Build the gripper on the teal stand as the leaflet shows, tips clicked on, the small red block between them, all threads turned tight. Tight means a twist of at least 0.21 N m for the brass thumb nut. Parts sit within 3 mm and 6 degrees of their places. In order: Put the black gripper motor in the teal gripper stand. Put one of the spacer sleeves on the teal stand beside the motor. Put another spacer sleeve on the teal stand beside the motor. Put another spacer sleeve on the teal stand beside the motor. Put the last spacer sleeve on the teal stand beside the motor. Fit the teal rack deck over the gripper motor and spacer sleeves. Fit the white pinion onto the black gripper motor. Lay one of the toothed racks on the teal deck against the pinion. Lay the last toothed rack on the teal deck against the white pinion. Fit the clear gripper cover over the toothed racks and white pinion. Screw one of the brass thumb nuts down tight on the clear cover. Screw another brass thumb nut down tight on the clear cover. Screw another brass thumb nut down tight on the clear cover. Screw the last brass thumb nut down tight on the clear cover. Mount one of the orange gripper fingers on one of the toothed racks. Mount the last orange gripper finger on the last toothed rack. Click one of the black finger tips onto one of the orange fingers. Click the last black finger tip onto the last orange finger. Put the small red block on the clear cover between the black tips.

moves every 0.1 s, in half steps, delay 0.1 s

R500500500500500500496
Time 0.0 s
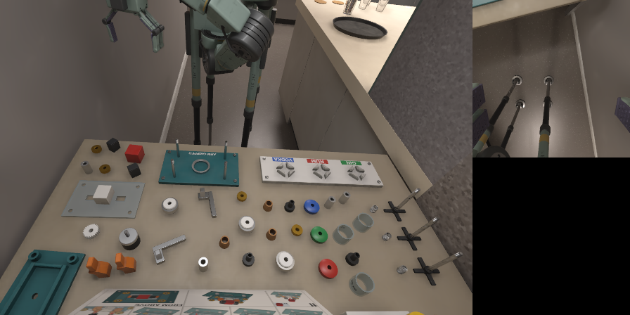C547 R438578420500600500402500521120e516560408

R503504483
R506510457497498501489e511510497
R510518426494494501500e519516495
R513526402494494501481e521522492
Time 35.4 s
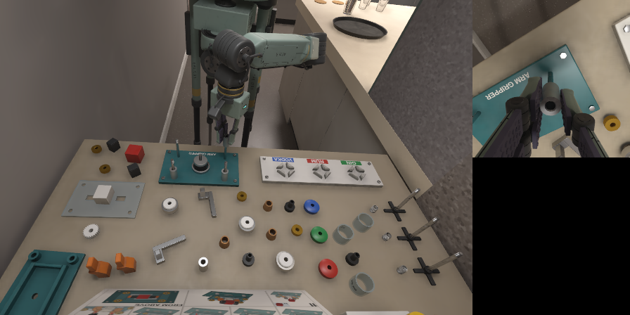C547 R505619376500600500588500452018e567577439

R500548500
R500548500
R500544500
R500534500
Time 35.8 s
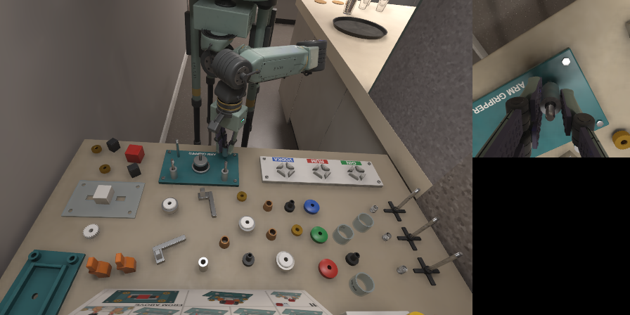C547 R505630376500600500588500452018e569582438

R500520500
hold
R500502500
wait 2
R500500500500500500511
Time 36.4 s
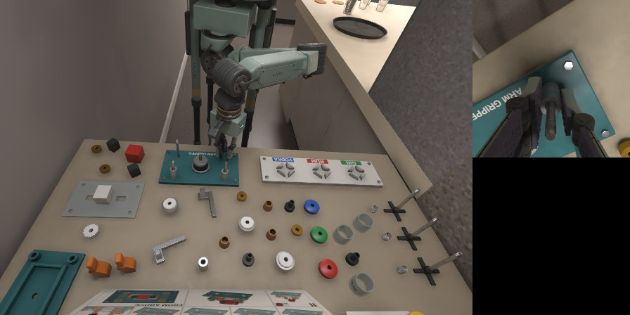C547 R505633376500600500588500452018e569584438

hold
hold
hold
hold
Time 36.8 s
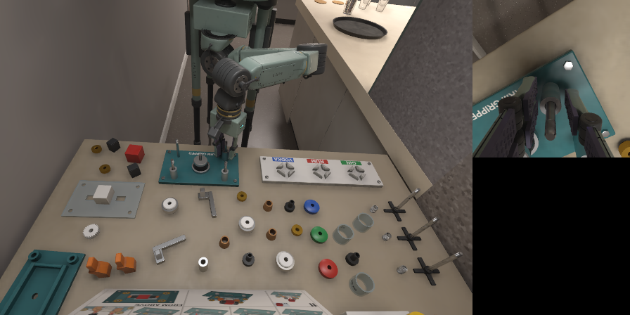C547 R505633376500600500588500452029e569584438

hold
R500490500
R500474500
R500446496499498502500
R499418486
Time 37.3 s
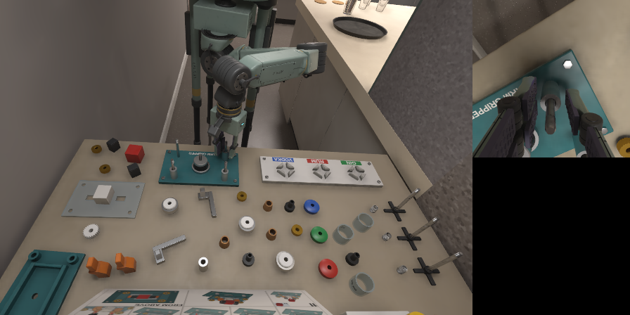C547 R505631376500600500588500452030e569583438

R495412462497494501500
R490424425493486503500
R488452398491480504500
R487476384491478504500
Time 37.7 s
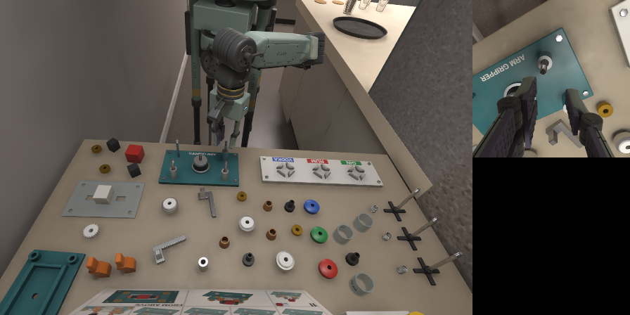C547 R504614367498600497590500457030e563575434

R484490377488478504503
R484496373486476503500
R486498374485476502500
R486498374485476502500
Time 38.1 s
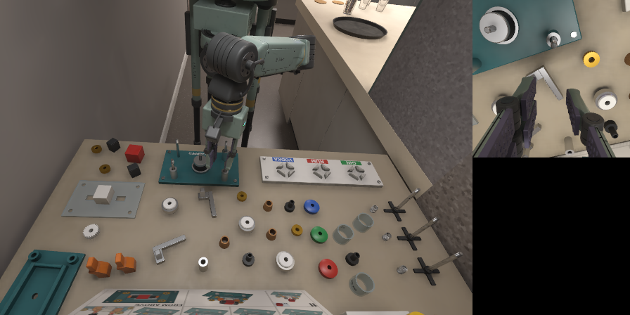C547 R501610342496599490596501472032e552574421

R485498376486476501500
R485498371486476501500
R485508376484478499500
R488524387484478499500
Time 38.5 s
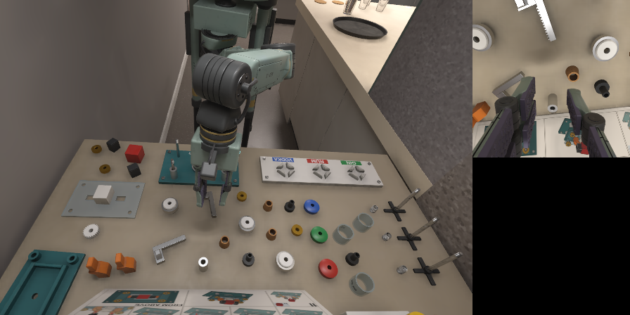C547 R498609316497598481599501489033e534576407

R490548409487482499500
R494572437492488498500
R498576466494494499500
R499562486
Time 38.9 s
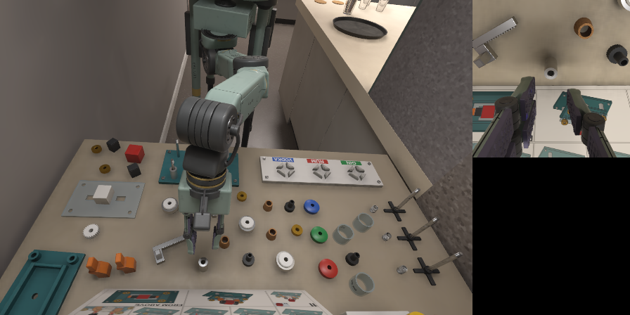C547 R496618297500597474600500501033e518582397

R503540495
hold
R500506500
hold
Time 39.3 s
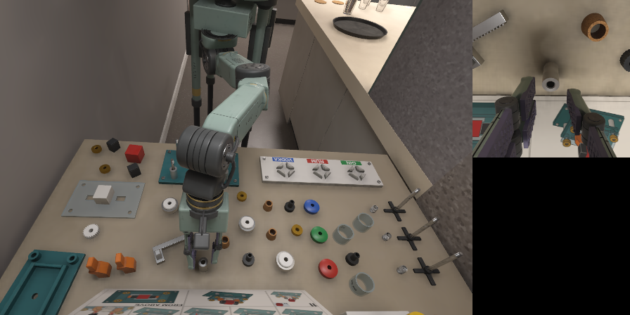C547 R496627295500596473600500502033e520586397

R500500500
R498506499
R498514499
R500524500
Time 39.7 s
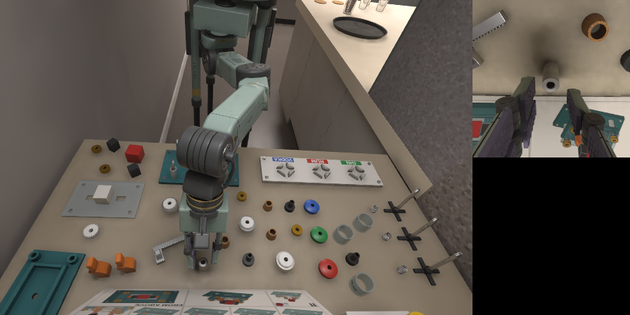C547 R496628295500596472600500502033e521587397

R501532498
R498536499
R498530499
R500520500
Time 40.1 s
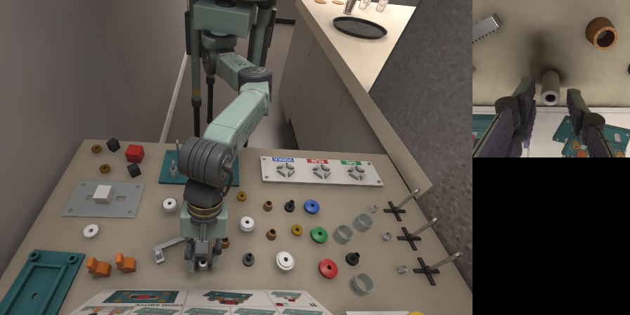C547 R496634294500596472600500502033e523589397

hold
hold
R500500500500500500481
hold
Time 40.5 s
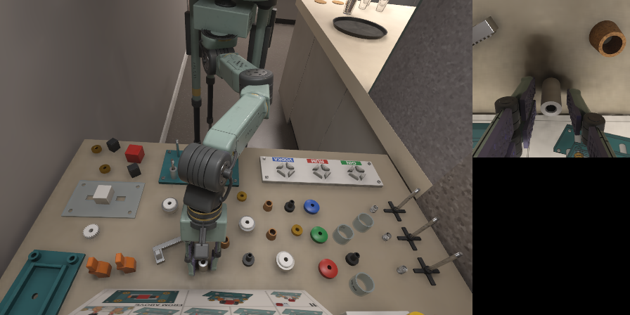C547 R496637294500596472600500502033e523590397

hold
hold
hold
hold
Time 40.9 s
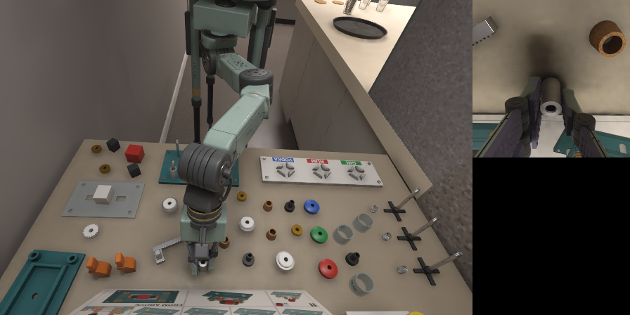C547 R496637294500596472600500502019e523590397

R500500500500500500493
R500500500500500500504
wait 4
R500482500
R498462503
R493438519
R485426540
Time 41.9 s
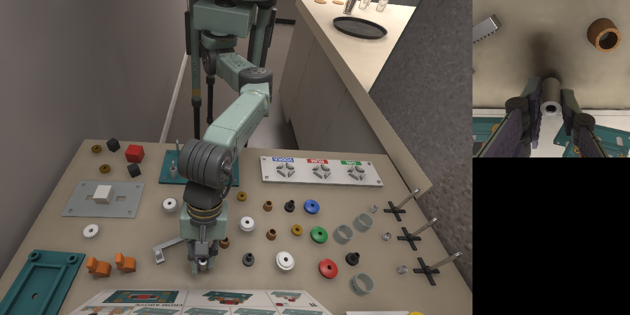C547 R496633295500596472600500502019e523589397

R476432570
R467450592
R462464603
R459468609e553490535
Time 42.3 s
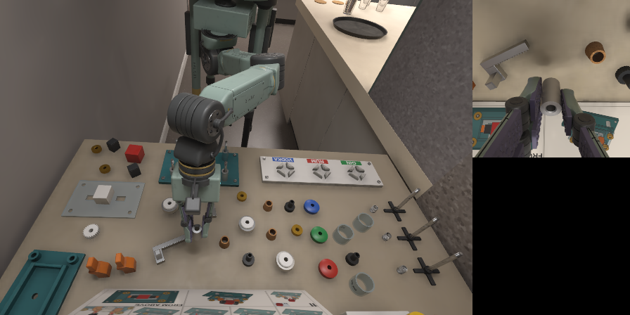C547 R491619308501596471600500502019e532579404

R459470609e545496530
R462472608e537486532
R460470607e528486527
R460470607e523502516
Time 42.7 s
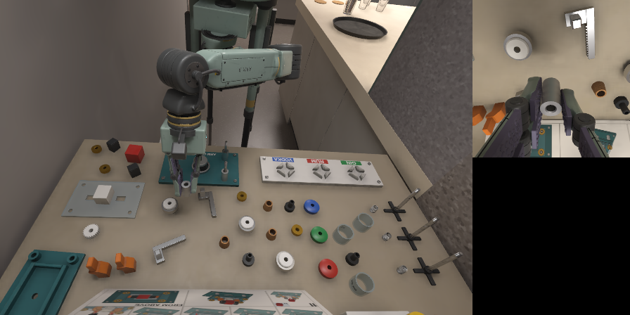C547 R483613331501596471600500502019e543576412

R460470607e518496516
R461470605e512482519
R462474599e507478519
R466486589
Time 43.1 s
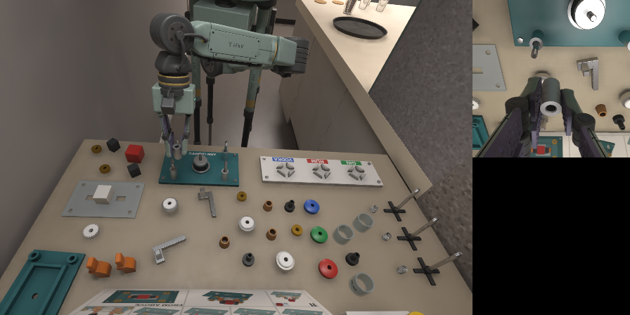C547 R474606354501596471600500502019e547574417

R480510556
R491526523
R498522503
hold
